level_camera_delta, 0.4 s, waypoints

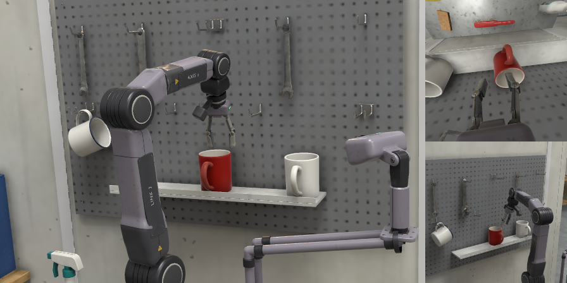R 1 346 1636, 5 95 32, -98 -2 21, 38. Camera 1791, -1 21 98, 100 6 0

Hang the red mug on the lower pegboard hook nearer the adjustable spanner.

R515514521522487494500
